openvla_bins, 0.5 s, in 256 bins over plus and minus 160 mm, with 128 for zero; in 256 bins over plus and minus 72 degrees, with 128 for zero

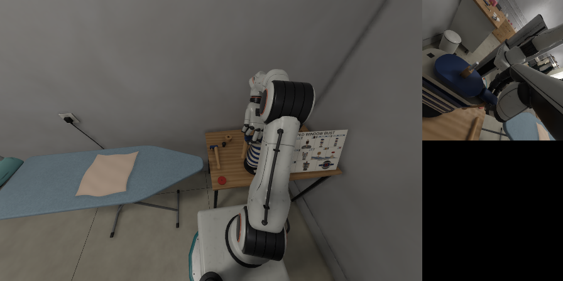R 218 -17 800, -20 65 73, 6 75 -65, 30, tips 20 42 176, 34 93 178, 9 94 178, -14 61 80, -30 55 76. Base. Camera 921, 0 -64 -76

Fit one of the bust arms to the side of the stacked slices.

128 128 128 128 128 128 94 129 120 128 128 135 128 128 134 128 128 126 132 128 129 131 128 128 128
